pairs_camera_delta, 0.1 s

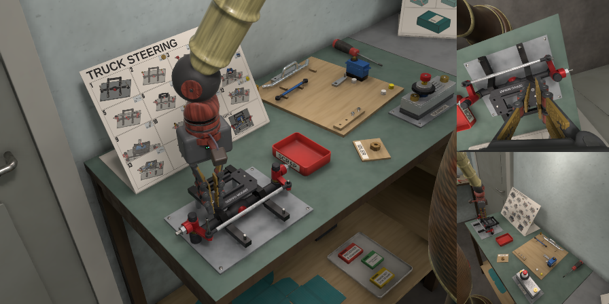R -32 95 970, 8 79 61, -91 30 -27, 12. Base. Camera 1621, -7 -79 -61

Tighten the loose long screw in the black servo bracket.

position x=+2 y=-1 z=+1 rotation rx=-1.6 ry=-17.7 rz=-13.8 | base forward=+0 left=+0 turn_left=+0.0
